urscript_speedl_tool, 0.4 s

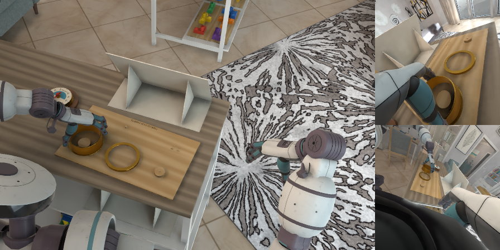R 325 1060 724, -1 100 0, -74 -1 67, 119, tips 21 -14 152, 30 130 154, 6 130 154. L -330 1240 976, 0 100 0, -89 0 -45, 119, tips 21 20 148, 30 -136 150, 6 -136 151. Base. Camera 2143, 4 76 65, 100 -6 0

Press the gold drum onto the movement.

speedl(in_tool([0.000, 0.000, 0.000, 0.00, 0.00, 0.00]), a=5) # right
rq_move(0) # right
set_thumb([0.000, 0.000, 0.000]) # right
set_index([0.000, 0.000, 0.000]) # right
set_middle([0.000, 0.000, 0.000]) # right
speedl(in_tool([0.000, 0.000, 0.000, 0.00, 0.00, 0.00]), a=5) # left
rq_move(10) # left
set_thumb([-0.001, 0.007, -0.005]) # left
set_index([0.000, -0.002, -0.003]) # left
set_middle([0.000, 0.034, 0.002]) # left
set_base([0.000, 0.000, 0.000])
